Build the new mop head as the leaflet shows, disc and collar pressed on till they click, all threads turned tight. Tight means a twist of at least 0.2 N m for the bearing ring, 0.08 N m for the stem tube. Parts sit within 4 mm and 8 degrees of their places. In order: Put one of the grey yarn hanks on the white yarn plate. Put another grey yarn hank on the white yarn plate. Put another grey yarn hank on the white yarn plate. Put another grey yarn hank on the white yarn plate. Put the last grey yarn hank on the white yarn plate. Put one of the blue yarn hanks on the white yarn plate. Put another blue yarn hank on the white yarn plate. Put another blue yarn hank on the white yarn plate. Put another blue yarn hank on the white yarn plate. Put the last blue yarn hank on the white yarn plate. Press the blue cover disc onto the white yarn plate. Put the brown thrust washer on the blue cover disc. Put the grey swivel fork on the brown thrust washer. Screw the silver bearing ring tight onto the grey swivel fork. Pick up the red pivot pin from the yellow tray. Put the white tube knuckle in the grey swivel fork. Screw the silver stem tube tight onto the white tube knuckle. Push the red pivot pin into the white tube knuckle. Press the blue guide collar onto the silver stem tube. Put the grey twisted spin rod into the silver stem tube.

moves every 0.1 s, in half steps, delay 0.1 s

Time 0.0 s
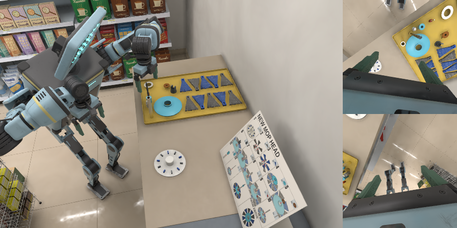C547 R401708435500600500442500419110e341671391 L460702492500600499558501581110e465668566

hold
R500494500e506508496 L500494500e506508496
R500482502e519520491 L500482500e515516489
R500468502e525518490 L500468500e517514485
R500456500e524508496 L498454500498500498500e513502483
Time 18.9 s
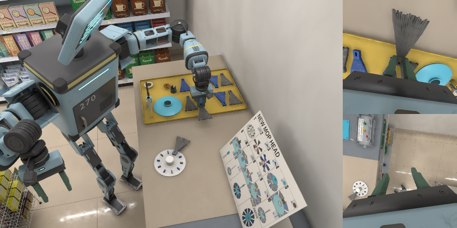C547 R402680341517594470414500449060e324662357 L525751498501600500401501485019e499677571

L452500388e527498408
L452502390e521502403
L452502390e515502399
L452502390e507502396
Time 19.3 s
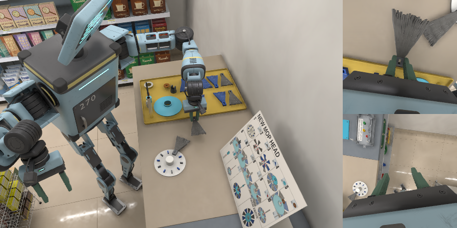C547 R402680341517594470414500449060e324662357 L515751474501600500401501485019e505677550

L450504390
L452500388
L452502390
L452500390
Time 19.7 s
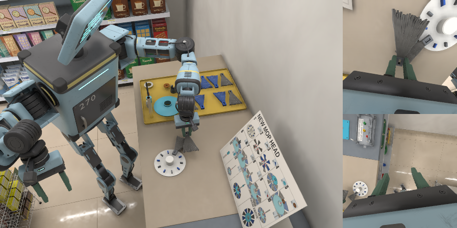C547 R402680341517594470414500449060e324662357 L504752449500600500401501485019e506678526

L450502390
L452502390
L452502388
L452504392
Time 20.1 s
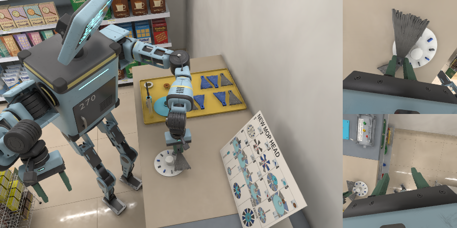C547 R402680341517594470414500449060e324662357 L494752425500600500401501485019e499681503

L460516413500500500500
L475526436
L488520467498500500500
hold
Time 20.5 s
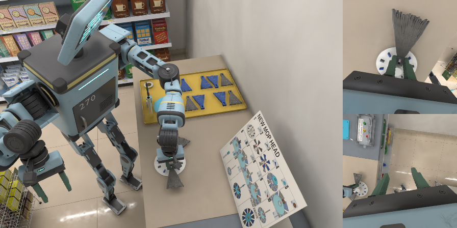C547 R402680341517594470414500449060e324662357 L486756407500600501401500485019e486685483

L502500502
hold
L500504500
L502514500500498500500
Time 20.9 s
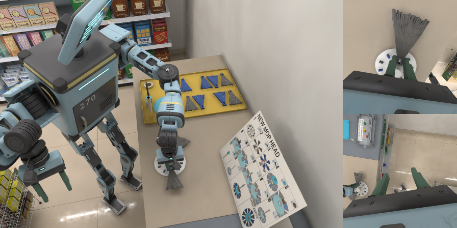C547 R402680341517594470414500449060e324662357 L486756407500600500401500485019e486686483

L502526502
L502528502
L502526500498498500500
L500522500
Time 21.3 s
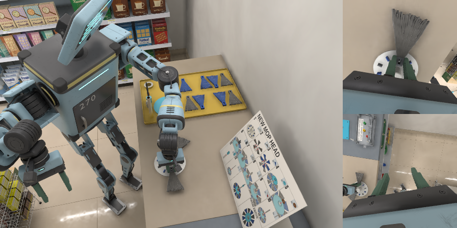C547 R402680341517594470414500449060e324662357 L487761407500600500401500484019e485688482

L500520500
L500512500
L500504500
hold
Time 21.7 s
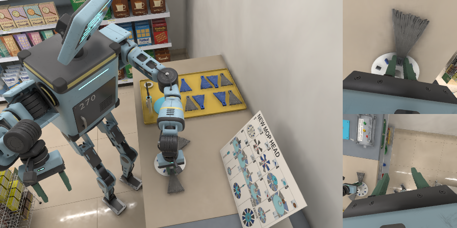C547 R402680341517594470414500449060e324662357 L487764407501600499401500483019e485690482

hold
L500504500500500500510
L500504500500500500503
L500502498
L500498496
L504474500
L509436509e521456516
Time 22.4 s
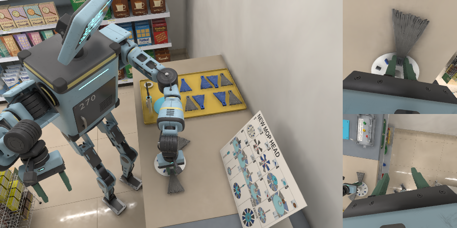C547 R402680341517594470414500449060e324662357 L487764407500600500401500483019e484690482

L523426536
L547448574
L563472597502502502504
L569488603
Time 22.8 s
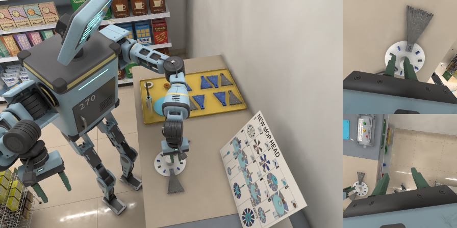C547 R402680341518594470414500449060e324662357 L494751418501600499401501483023e493681491

L569498605
L569500605500500500500
L569500605
L569502605e521490598
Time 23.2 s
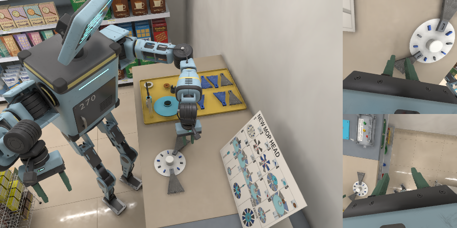C547 R402680341518594470414500449060e324662357 L509750441500600499401500484026e503679514

L569502605
L569500605
L569500605
L569500605
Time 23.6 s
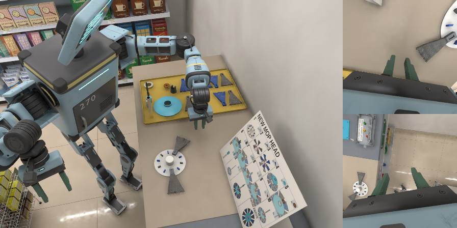C547 R402680341517594470414500449060e324662357 L524750465500600499401500484026e506678535

L569500605
L569500603e489494571
L569500603
L569500603500502500500
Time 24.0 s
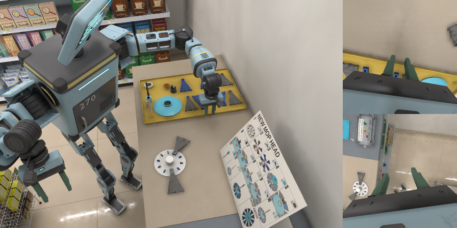C547 R402680341518594470414500449060e324662357 L538750488500600499401500484026e505678553

L567502605
L569500605
L569500603
L569502603
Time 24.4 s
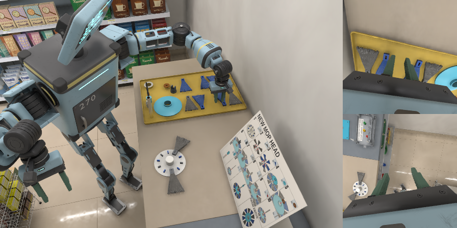C547 R402680341517594470414500449060e324662357 L553750511500600499401500485026e502678565

L569502605e495500514
L569504603e500500502
L561520593
L547548572
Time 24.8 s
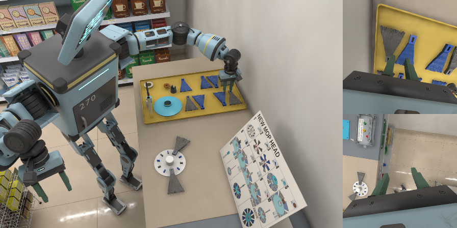C547 R402680341517594470414500449060e324662357 L568751534500600499401500485026e500679568

L531548544
L513526519
hold
hold
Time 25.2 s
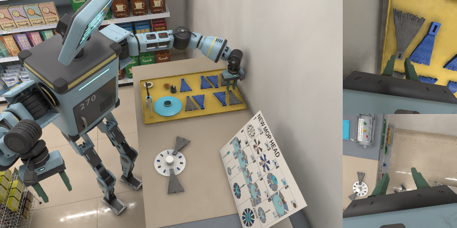C547 R402680341517594470414500449060e324662357 L573759543500600500401500485026e502684564

hold
L502504494500502500500
L505510490500504500500
L503518492
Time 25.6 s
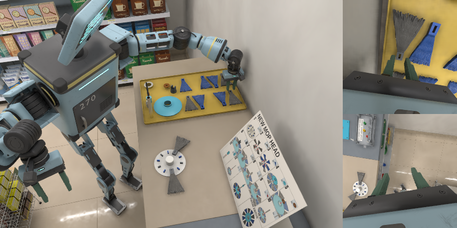C547 R402680341517594470414500449060e324662357 L573759542500600500401500486026e502684564

L500522496
L498526500
L500524500
L500514500
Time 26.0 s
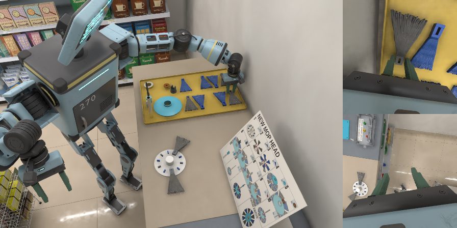C547 R402680341517594470414500449060e324662357 L573764541500600500401500487026e502686561

L500504500500500500486
hold
hold
hold
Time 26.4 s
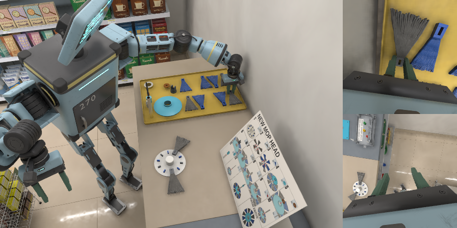C547 R402680341517594470414500449060e324662357 L573765541500600500401500487019e502687561

L500494498
L495460492500496500492
L487428481502488500500
L469430452500478500500
L449454422500470500500
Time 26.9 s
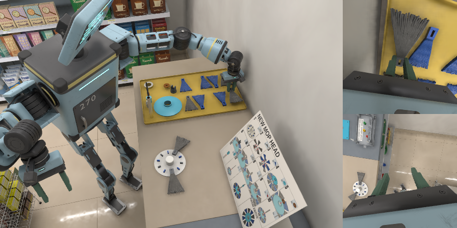C547 R402680341517594470414500449060e324662357 L572757539500600500402500483019e502683564

L439478403502468500500
L435492397500468500500e505486490
L435500395500470502500
L435502397500470502500
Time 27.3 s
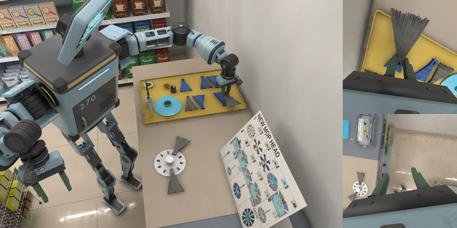C547 R402680341517594470414500449060e324662357 L560751519501600500408501461019e501679566

L433502397500468500500
L433502397498468500500
L435502397498470500500e514494447
L435502397500470500500
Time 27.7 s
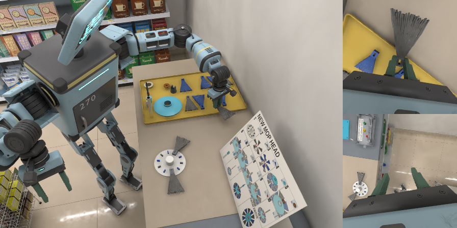C547 R402680341517594470414500449060e324662357 L546751496501600500420501441019e504678558

L435500397500468500500
L435502397500468502500
L435502397500468502500
L435502397500470500500
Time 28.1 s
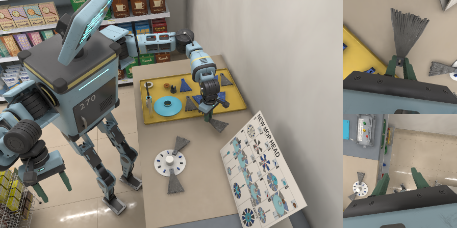C547 R402680341517594470414500449060e324662357 L532751474500600500435500424019e506678543

L435502397500470500500e496498412
L435502397500468500500
L435502397498468500500
L435500397498470500500
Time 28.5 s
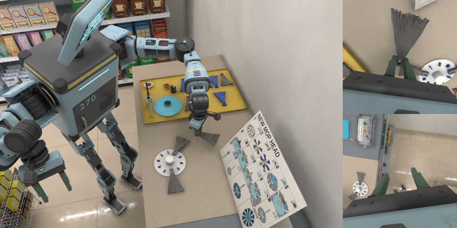C547 R402680341517594470414500449060e324662357 L518752451500600501455500411019e506678524

L435502397500470500500
L437504399500470500500
L448516418500476500500
L462526441500482500500
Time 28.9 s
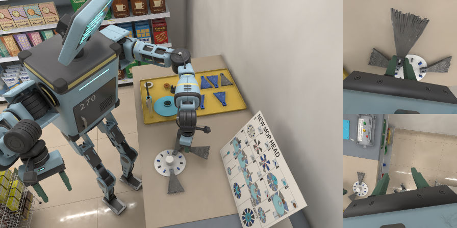C547 R402680341517594470414500449060e324662357 L504753428500600500477500403019e499680503

L480520470
L495506492
L502500500
hold
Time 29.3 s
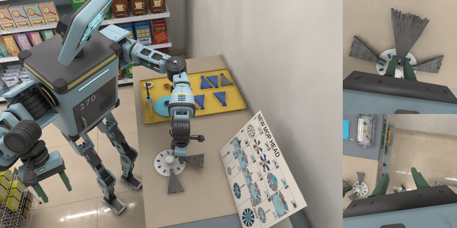C547 R402680341517594470414500449060e324662357 L499756420500600500485500401019e495683494

L500502500
L500514498498500498500
L500526498
L500530500498500498500
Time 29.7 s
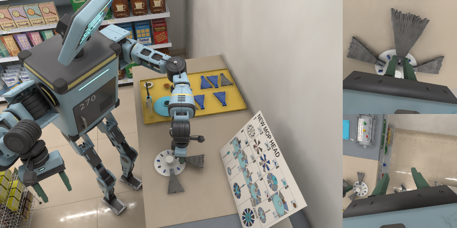C547 R402680341517594470414500449060e324662357 L499758420500600499484500401019e495684494

L500528500
L500524500
L500520500
L500516500
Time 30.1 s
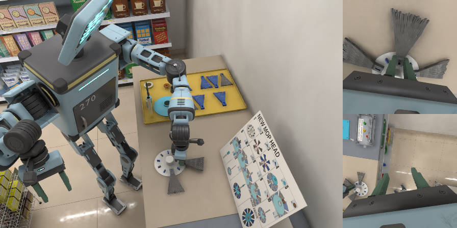C547 R402680341517594470414500449060e324662357 L499764420501600499485499401019e494687494

hold
hold
L500500500500500500510
L500500500500500500503
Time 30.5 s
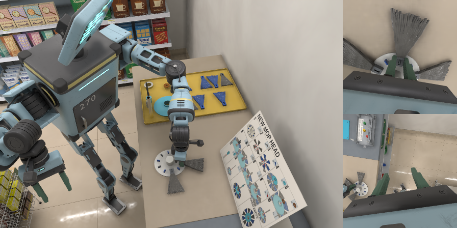C547 R402680341517594470414500449060e324662357 L499765420501600499484499401020e494688494

hold
L502496500
L506486500
L507454509500494500500
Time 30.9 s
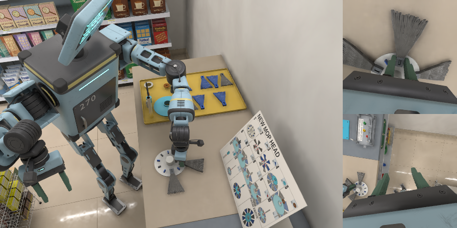C547 R402680341517594470414500449060e324662357 L499764420501600499484499401022e494688494

L512426525500486500500e520450530
L526432560500474500500e534448563
L539458595500464500504
L548486616502462502500
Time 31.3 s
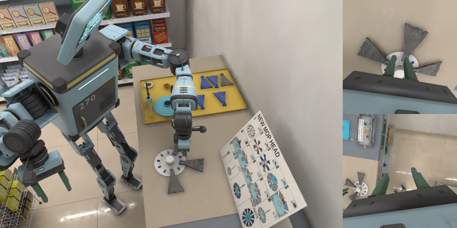C547 R402680341518594470414500449060e324662358 L503751429502600499499499400022e498679501

L552494618502462502500
L552500618502462500500
L550500616500464500500
L550500616500464500500
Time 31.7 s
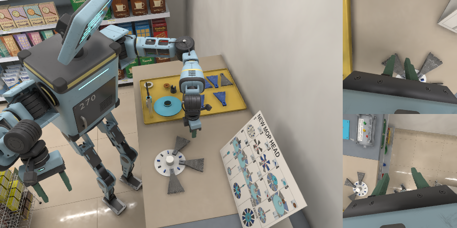C547 R402680341517594470414500449060e324662358 L514750455502600499528499404026e506676526

L550500618502464500500e498492604
L550500618502464502500e491492602
L550500616500462502500e485496597
L550500616500462500500
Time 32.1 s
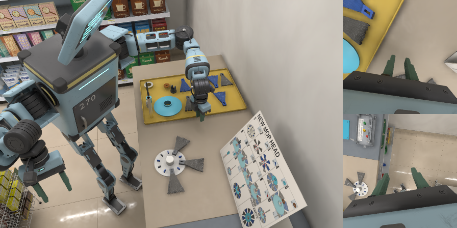C547 R402680341518594470414500449060e324662358 L525750481501600500553499415026e505675550

L548502616502464500500
L550500616502464500500
L552500616500464500500
L550500616500464500500
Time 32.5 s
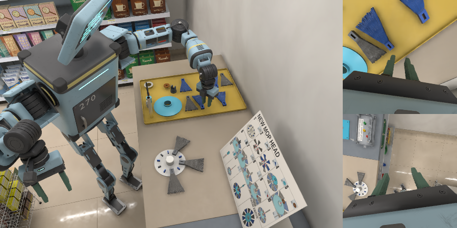C547 R402680341517594470414500449060e324662357 L535750506501600500575499433026e500676569

L550500616500464500500
L550500616500462500500
L550500616500462500500
L550500616500464500500
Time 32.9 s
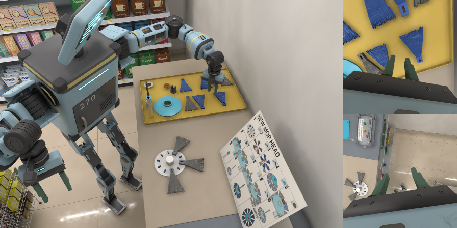C547 R402680341517594470414500449060e324662357 L546750532501600500590499457026e493678583

L552500616502464500500
L550502616502464500500e491496513
L550502614500464500500
L552502614500462500500
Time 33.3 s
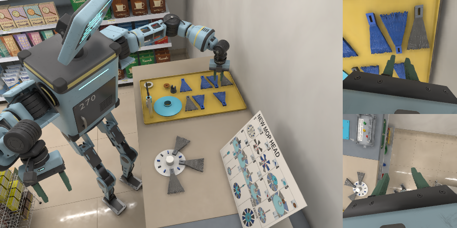C547 R402680341517594470414500449060e324662357 L557751558500600500599500483026e489678589

L548510612500462500500
L540534591500466500500
L529554566500472500500
L517542535502484500500
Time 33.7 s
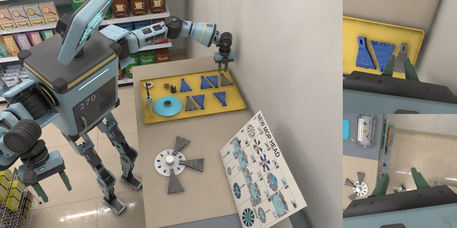C547 R402680341518594470414500449060e324662357 L566755580499600499599501510026e491680586

hold
L500500498500500498500
hold
L500500500
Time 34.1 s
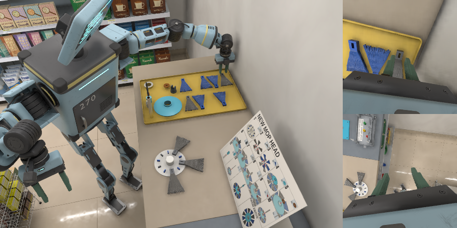C547 R402680341517594470414500449060e324662357 L567759583500600500599500515026e493682582

L500504500
L498514498
L496524498
L498528500
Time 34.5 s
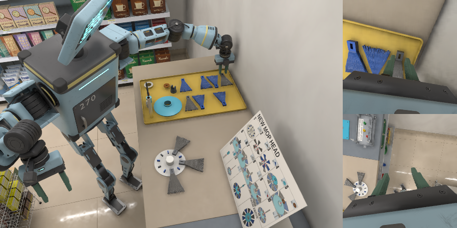C547 R402680341517594470414500449060e324662357 L567761583500600500599500515026e493683582

L500526500
L500516500
L500504500502500500486
hold
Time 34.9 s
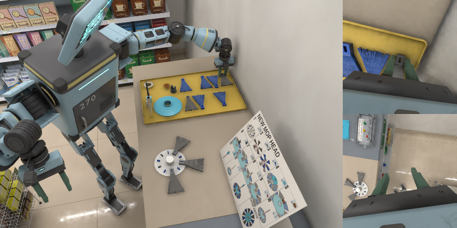C547 R402680341517594470414500449060e324662357 L567765583500600500599500515026e494685581

hold
hold
L500494500500502500500
L494458494500508500492
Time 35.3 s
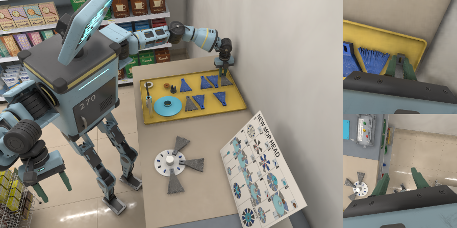C547 R402680341517594470414500449060e324662357 L567765583500600501599500514019e494685580

L487426481500518500500
L469432454500530500500
L453458428500542500500
L444478412500548500500
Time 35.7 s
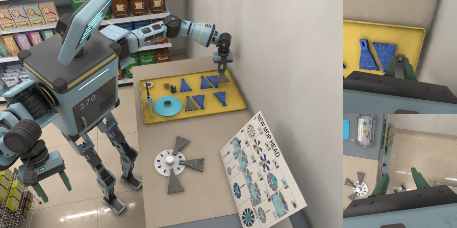C547 R402680341517594470414500449060e324662357 L562752575501600501600500497019e489679588

L437492399500548502500
L432500393498550502500
L430502393498550502500
L430502393500550502500e506492494
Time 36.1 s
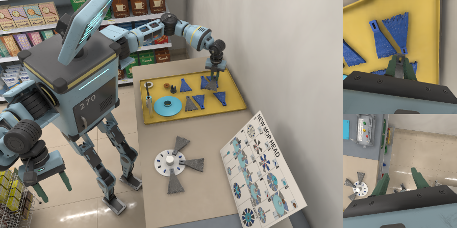C547 R402680341517594470414500449060e324662357 L548751553501600500592500460019e485679593

L432502391500550500500
L434500391500550500500
L432502393500550502500
L432504393498550502500
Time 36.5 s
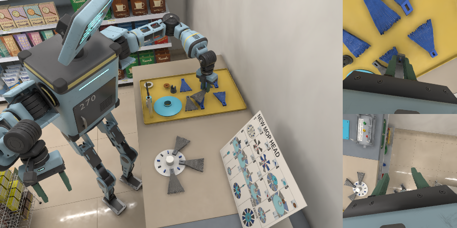C547 R402680341517594470414500449060e324662357 L534751529501600501571500429019e488678590

L432502393498550502500
L432502393500550500500e539492437
L432502393500550500500e539490429
L432502393498550500500e538492419
